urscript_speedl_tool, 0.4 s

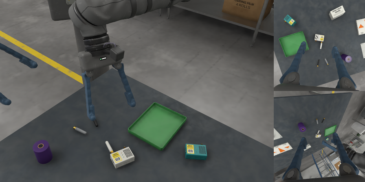R -303 422 533, 60 80 8, 43 -41 80, 100. L -65 492 510, 18 92 -35, -89 0 -45, 100. Camera 653, 0 65 76, 100 -1 0

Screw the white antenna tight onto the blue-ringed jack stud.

halt
